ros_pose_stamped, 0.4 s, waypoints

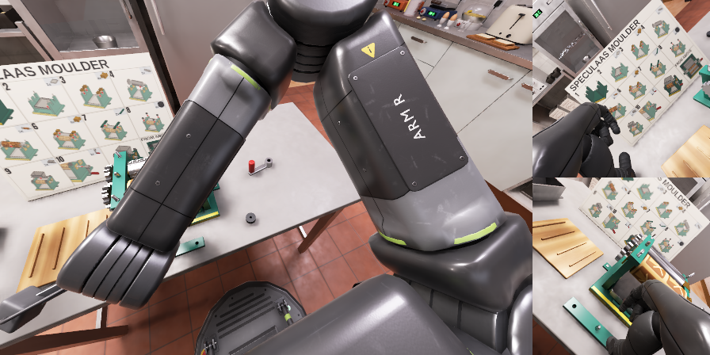R 326 97 874, -1 0 -100, 99 16 -1, 26, tips 15 18 124, 15 75 126, 7 44 74, -10 40 66, -22 39 60. L 512 379 1012, 0 0 -100, -98 19 0, 17, tips 17 -24 106, 17 -69 107, 6 -44 74, -10 -40 66, -21 -40 59. Base. Camera 140 -30 1265, 53 -29 -80, -40 -91 6
right_pose: {position: {x: 0.3257, y: 0.0970, z: 0.8742}, orientation: {x: -0.649, y: -0.761, z: 0.001, w: 0.003}}
right_gripper: {position: 0.0260}
right_thumb: {thumb_x: 0.0149, thumb_y: 0.0184, thumb_z: 0.1242}
right_index: {index_x: 0.0147, index_y: 0.0753, index_z: 0.1258}
right_middle: {middle_x: 0.0067, middle_y: 0.0435, middle_z: 0.0740}
right_ring: {ring_x: -0.0098, ring_y: 0.0402, ring_z: 0.0661}
right_little: {little_x: -0.0215, little_y: 0.0387, little_z: 0.0599}
left_pose: {position: {x: 0.5121, y: 0.3789, z: 1.0118}, orientation: {x: 0.637, y: -0.771, z: 0.001, w: 0.001}}
left_gripper: {position: 0.0175}
left_thumb: {thumb_x: 0.0173, thumb_y: -0.0240, thumb_z: 0.1062}
left_index: {index_x: 0.0171, index_y: -0.0692, index_z: 0.1074}
left_middle: {middle_x: 0.0062, middle_y: -0.0438, middle_z: 0.0740}
left_ring: {ring_x: -0.0097, ring_y: -0.0404, ring_z: 0.0659}
left_little: {little_x: -0.0210, little_y: -0.0395, little_z: 0.0592}
base: {forward: 0.0000, left: 0.0000, turn_left: 0.000}

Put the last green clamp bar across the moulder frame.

right_pose: {position: {x: 0.3209, y: 0.1112, z: 0.8454}, orientation: {x: -0.716, y: -0.698, z: 0.003, w: 0.001}}
right_gripper: {position: 0.0263}
right_thumb: {thumb_x: 0.0151, thumb_y: 0.0179, thumb_z: 0.1242}
right_index: {index_x: 0.0146, index_y: 0.0754, index_z: 0.1257}
right_middle: {middle_x: 0.0066, middle_y: 0.0435, middle_z: 0.0741}
right_ring: {ring_x: -0.0099, ring_y: 0.0402, ring_z: 0.0661}
right_little: {little_x: -0.0213, little_y: 0.0386, little_z: 0.0599}
left_pose: {position: {x: 0.5124, y: 0.3784, z: 1.0118}, orientation: {x: 0.637, y: -0.771, z: 0.001, w: 0.001}}
left_gripper: {position: 0.0176}
left_thumb: {thumb_x: 0.0172, thumb_y: -0.0241, thumb_z: 0.1061}
left_index: {index_x: 0.0171, index_y: -0.0691, index_z: 0.1073}
left_middle: {middle_x: 0.0063, middle_y: -0.0440, middle_z: 0.0741}
left_ring: {ring_x: -0.0097, ring_y: -0.0404, ring_z: 0.0661}
left_little: {little_x: -0.0215, little_y: -0.0395, little_z: 0.0585}
base: {forward: 0.0002, left: 0.0002, turn_left: 0.000}
